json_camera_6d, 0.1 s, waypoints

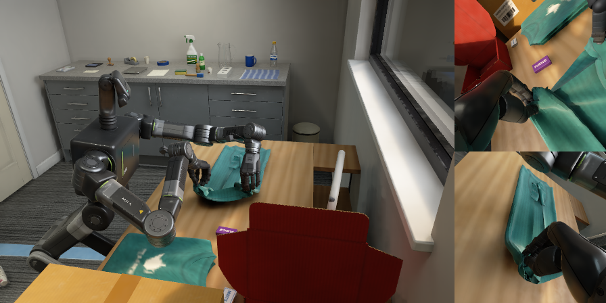R -123 127 1457, 3 89 45, 51 -40 76, 0, tips 12 40 123, 21 50 126, 3 49 126, -12 47 122, -28 49 109. L 78 141 1425, 4 90 44, 24 -44 87, 2, tips 15 -37 125, 21 -54 126, 6 -53 126, -13 -49 122, -28 -49 109. Base. Camera 879, -4 -89 -45
{"right": {"position": [-0.123, 0.127, 1.457], "rotation": [-0.860, -0.204, 0.467, 0.509, -0.403, 0.761], "gripper": 0.000, "thumb": [0.012, 0.040, 0.123], "index": [0.021, 0.050, 0.126], "middle": [0.003, 0.049, 0.126], "ring": [-0.012, 0.047, 0.122], "little": [-0.028, 0.049, 0.109]}, "left": {"position": [0.078, 0.141, 1.425], "rotation": [-0.971, -0.075, 0.229, 0.238, -0.438, 0.867], "gripper": 0.002, "thumb": [0.015, -0.037, 0.125], "index": [0.021, -0.054, 0.126], "middle": [0.006, -0.053, 0.126], "ring": [-0.013, -0.049, 0.122], "little": [-0.028, -0.049, 0.109]}, "base": [0.000, 0.000, 0.000]}

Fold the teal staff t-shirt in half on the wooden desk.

{"right": {"position": [-0.117, 0.079, 1.470], "rotation": [-0.857, -0.206, 0.472, 0.514, -0.402, 0.758], "gripper": 0.000, "thumb": [0.020, 0.075, 0.103], "index": [0.018, 0.026, 0.113], "middle": [0.005, 0.038, 0.119], "ring": [-0.012, 0.047, 0.122], "little": [-0.028, 0.050, 0.109]}, "left": {"position": [0.083, 0.103, 1.436], "rotation": [-0.971, -0.072, 0.226, 0.234, -0.445, 0.864], "gripper": 0.000, "thumb": [0.021, -0.079, 0.101], "index": [0.019, -0.028, 0.113], "middle": [0.005, -0.041, 0.119], "ring": [-0.012, -0.047, 0.122], "little": [-0.028, -0.050, 0.109]}, "base": [0.000, 0.000, 0.000]}
